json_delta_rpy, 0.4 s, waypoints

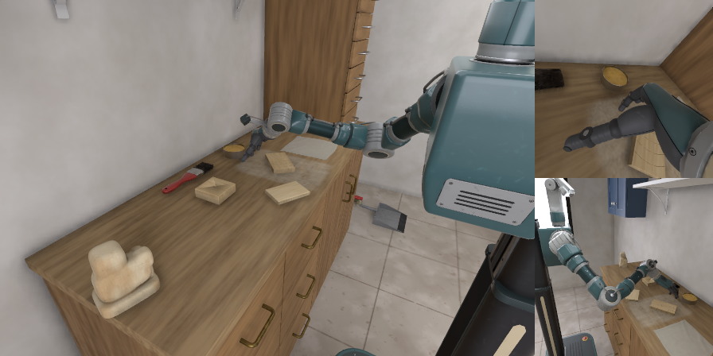R 628 -290 49, 21 5 -98, 68 -72 11, 95, tips 78 -25 99, 21 65 125, 4 104 125, -13 107 122, -35 119 90. Camera 139 541 491, 41 -77 -49, -88 -47 2

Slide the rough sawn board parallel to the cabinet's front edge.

{"arm": {"position": {"x": -0.4, "y": -1.0, "z": -28.6}, "rotation": {"roll": 0.1, "pitch": 0.1, "yaw": -1.3}, "thumb": {"thumb_x": -0.4, "thumb_y": -4.0, "thumb_z": -2.2}, "index": {"index_x": 0.4, "index_y": -0.1, "index_z": -0.5}, "middle": {"middle_x": 0.0, "middle_y": -0.4, "middle_z": 0.0}, "ring": {"ring_x": 0.0, "ring_y": -0.1, "ring_z": 0.0}, "little": {"little_x": 0.1, "little_y": 0.1, "little_z": -0.1}}}
